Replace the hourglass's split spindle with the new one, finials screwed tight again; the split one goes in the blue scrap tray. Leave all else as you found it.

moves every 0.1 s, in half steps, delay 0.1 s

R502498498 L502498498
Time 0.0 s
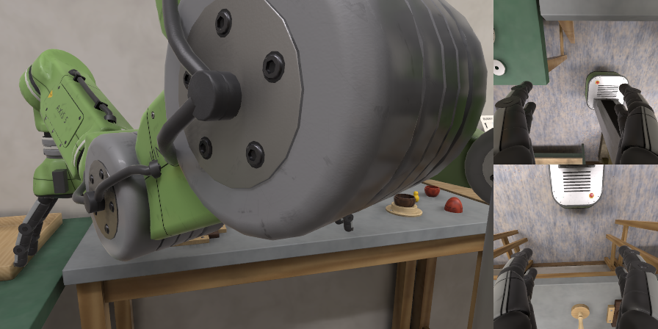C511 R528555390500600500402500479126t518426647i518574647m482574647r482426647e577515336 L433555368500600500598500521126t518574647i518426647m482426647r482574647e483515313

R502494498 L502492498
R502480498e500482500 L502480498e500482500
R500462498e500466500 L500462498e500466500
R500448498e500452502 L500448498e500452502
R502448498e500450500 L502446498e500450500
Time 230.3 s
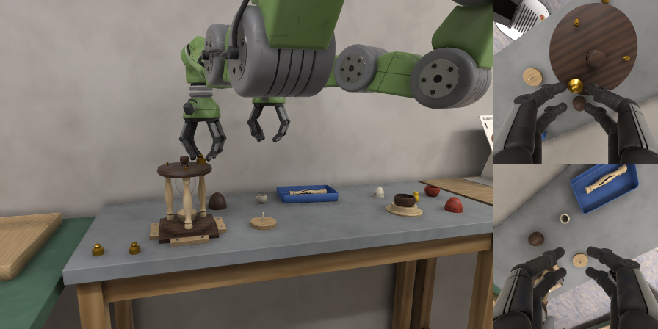C511 R516525486499600500595500469032t519476646i518524646m482524646r482477646e564482428 L470533462500600500402500519027t518521646i518478646m482479646r482521647e496480389

L489504496500412500500t500496500r500495500e491486504
L493502495500446500500t500496500i500502500m500504500r500495500
Lt500501500i500499500m500504501r500495500
L501500496500496500500t500501500i500499500
Lt500499500i500501500m500501500r500499500
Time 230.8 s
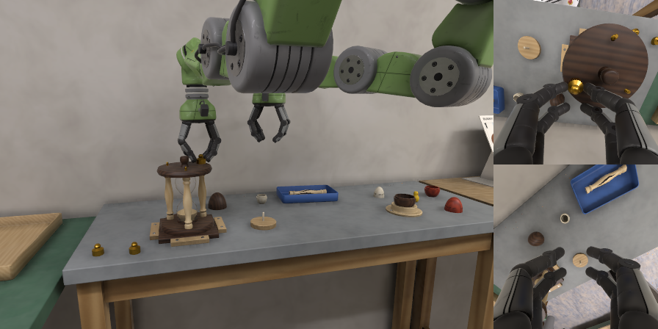C511 R516525486499600499595500469032t519476646i518524646m482524646r482477646e563483428 L468534462500600500405500467022t518518647i518480647m482484647r482515647e495477390

Lt500495499i500507498m500504498r500495498
Lt500491497i500513496m500509496r500490496
L503500496500506500500t500489496i500516494m500512495r500487494
L505498497500530500500
L511498498500558500500t500489496
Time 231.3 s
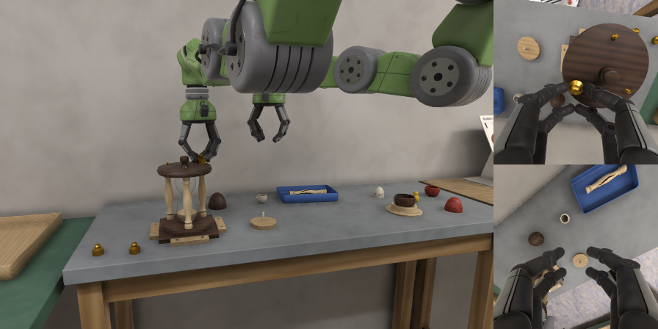C511 R516525486499600499595500469032t519476646i518524646m482524646r482477646e563483428 L468535462500600500404500470018t518517646i518483646m482492643r482505643e495477390

L515498497502588500500r500495498
L517498495502608500500
L518498491500618500500
L517498487500624500500
L515498485500624500500
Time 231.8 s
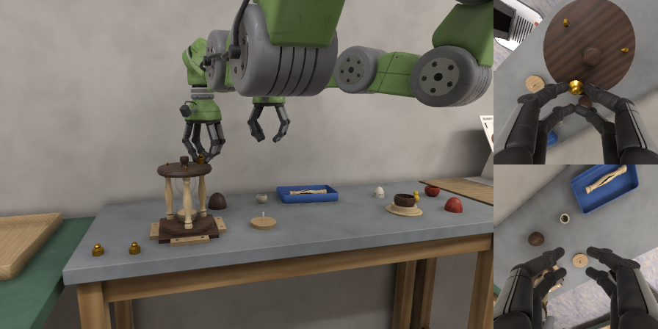C511 R516525486499600499595500469032t519476646i518524646m482524646r482477646e563483428 L472535462500600500416500554018t518516646i518482646m482493643r482505643e497482389

L512498482500624500500
L508498479500622500500
L504498478500618500500
L500500480500604500500
L497498483500588500500t500492497i500511496m500504498r500496498
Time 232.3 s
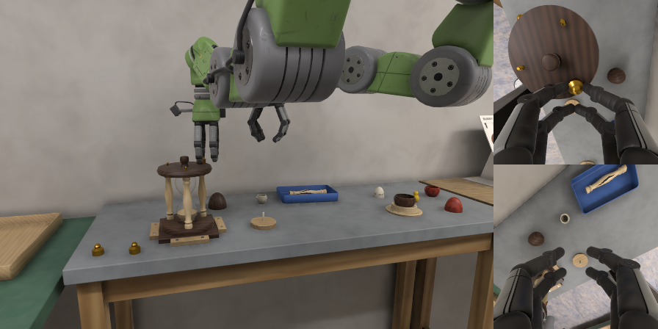C511 R516525486499600499595500469032t519476646i518524646m482524646r482477646e563483428 L474535458500600500508500600018t518517646i518483646m482493643r482505643e499489386

L498498489500554500500t500497499i500504499m500501499r500499499
L499498494t500501500i500499500m500499500r500501500
L499496496t500501500i500499500m500499500r500501500
L500494498500494500500t500502500i500498500m500498500r500502500
L502492502500470500500t500502500i500498500m500497500r500503500e499492508
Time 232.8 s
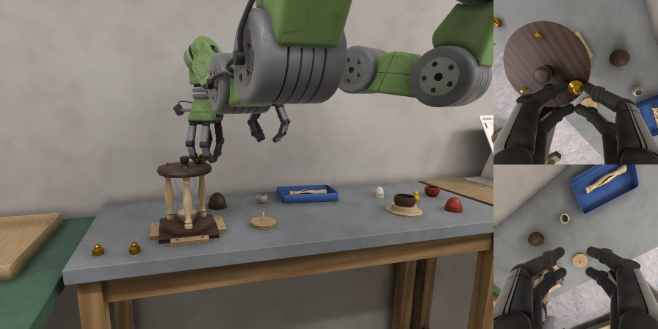C511 R516525486499600499595500469032t519476646i518524646m482524646r482477646e563483428 L474534456500600500539500592022t518519647i518481647m482491643r482506643e498491385

L503492507500442500500t500504499i500496499m500496500r500504500e498488512
L502496509500412500500t500502500i500497500m500493502r500509502e497484516
L502496513500392500500i500499500m500492502r500510502
L497498516500382500500m500492502r500510502
L493498515500378500500m500494502r500507502
